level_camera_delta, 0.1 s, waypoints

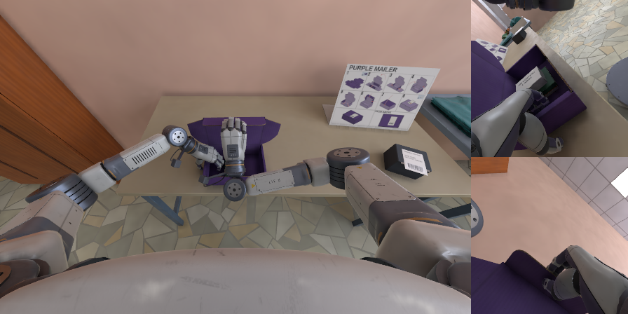R -23 371 410, -1 10 99, -7 -99 10, 0, tips 15 40 123, 21 52 125, 4 52 125, -13 51 122, -28 53 109. L -117 604 374, -4 100 1, -100 -4 0, 60, tips 15 -10 125, 21 -85 125, 4 -84 125, -12 -84 122, -27 -86 109. Base. Head 0 54. Camera 1402, 0 81 58, 100 0 0

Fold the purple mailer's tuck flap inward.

R499512500519500500501t504525488i499488495m500493496r501494497l501497500 L498507500499499502502t500500500i500497500m500499500r500500500l500500500 B500500500 E499500
